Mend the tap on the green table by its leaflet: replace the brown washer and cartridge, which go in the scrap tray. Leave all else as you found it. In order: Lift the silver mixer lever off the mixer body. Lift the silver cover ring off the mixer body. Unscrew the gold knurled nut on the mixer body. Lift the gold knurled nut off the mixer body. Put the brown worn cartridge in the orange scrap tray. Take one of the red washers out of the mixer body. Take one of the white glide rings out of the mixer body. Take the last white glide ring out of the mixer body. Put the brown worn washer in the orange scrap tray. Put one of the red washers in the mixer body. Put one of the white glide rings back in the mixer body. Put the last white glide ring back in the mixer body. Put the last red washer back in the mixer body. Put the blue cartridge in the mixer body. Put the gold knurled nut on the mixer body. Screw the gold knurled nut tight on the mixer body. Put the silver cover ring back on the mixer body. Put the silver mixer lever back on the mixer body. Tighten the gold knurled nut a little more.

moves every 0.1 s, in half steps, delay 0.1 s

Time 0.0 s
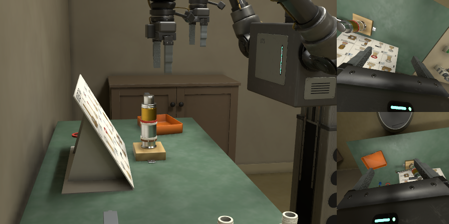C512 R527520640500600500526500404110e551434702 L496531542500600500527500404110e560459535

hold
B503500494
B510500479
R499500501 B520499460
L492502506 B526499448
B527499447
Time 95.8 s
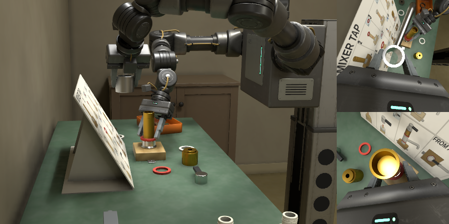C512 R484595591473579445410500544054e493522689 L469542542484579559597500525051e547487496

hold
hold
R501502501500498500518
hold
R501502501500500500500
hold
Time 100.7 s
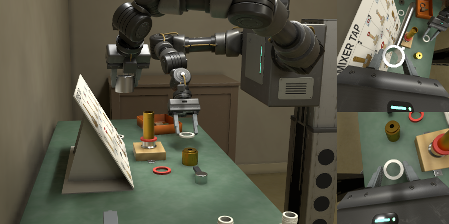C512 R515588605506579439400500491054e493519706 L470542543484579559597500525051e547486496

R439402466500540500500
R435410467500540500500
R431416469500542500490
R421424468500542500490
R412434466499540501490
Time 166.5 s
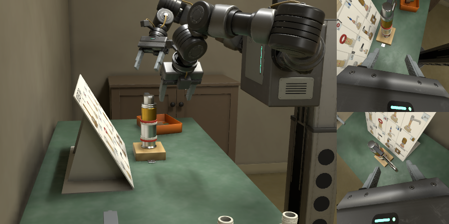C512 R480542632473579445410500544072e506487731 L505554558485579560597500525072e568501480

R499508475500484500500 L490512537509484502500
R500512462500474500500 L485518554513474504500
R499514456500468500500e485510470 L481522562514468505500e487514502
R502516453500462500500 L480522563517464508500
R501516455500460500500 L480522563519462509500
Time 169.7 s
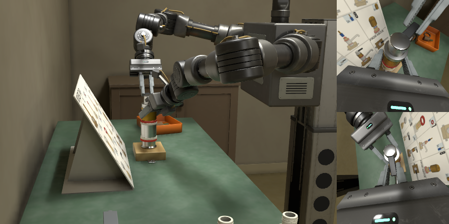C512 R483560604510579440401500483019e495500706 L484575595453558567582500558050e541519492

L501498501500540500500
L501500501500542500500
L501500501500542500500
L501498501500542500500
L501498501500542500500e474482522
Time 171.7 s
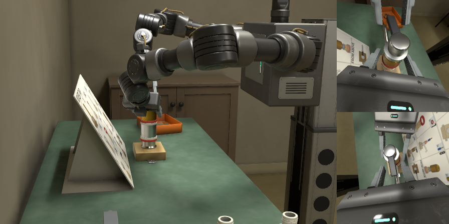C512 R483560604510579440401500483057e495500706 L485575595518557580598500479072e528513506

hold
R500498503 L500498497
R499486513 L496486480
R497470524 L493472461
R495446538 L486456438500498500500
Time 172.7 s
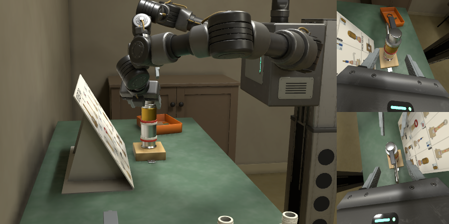C512 R481544617510579439401500483072e500490718 L485562577508561579599500490072e543504493

R498480514 L560466455484464499500
L558470458484466499500
L550474467487474499500
L540480474491482498500
L523490486
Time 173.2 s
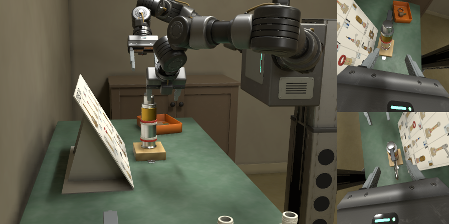C512 R480540619510579439401500483072e501488719 L499555566488570570599500517072e561501482

L510496495
L501500501500500500500
hold
hold
hold
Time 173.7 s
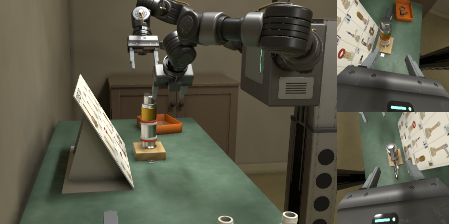C512 R480541619510579439401500483072e501488719 L500554566487571570598500518072e563501481

L500500500
hold
hold
hold
hold
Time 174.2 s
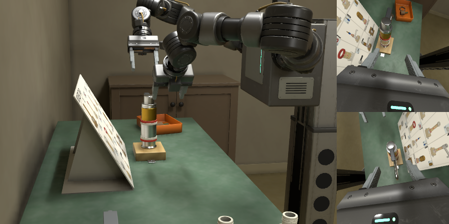C512 R480541619510579439401500483072e501488719 L500554566487570570598500518072e563501481

hold
hold
hold
hold
hold
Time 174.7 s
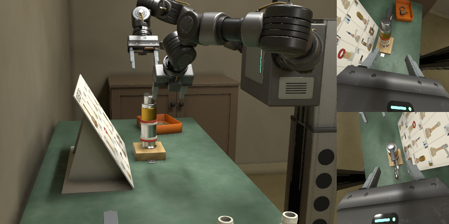C512 R480541619510579439401500483072e501488719 L500554566487570570598500518072e563501481

done
